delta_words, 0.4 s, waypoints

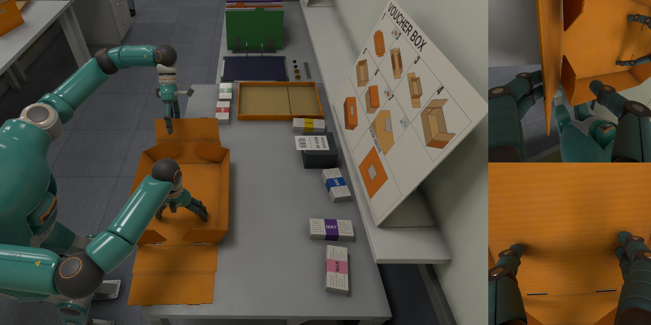R -205 853 597, 1 99 12, 100 -1 1, 126, tips 0 -73 146, 12 71 147, -12 72 147. L -257 727 879, 1 89 -46, 2 -46 -89, 58, tips 0 36 146, 12 -38 147, -12 -39 147. Base. Camera 871, -1 72 70, 100 1 0

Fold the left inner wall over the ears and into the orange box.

R down 15 near 1 tipleft 1 close 14t500509502i500499500m500487503 L right 43 up 12 near 67 tipaway 11 tipleft 1 close 4t500500500i500505499m500504499 B501500500
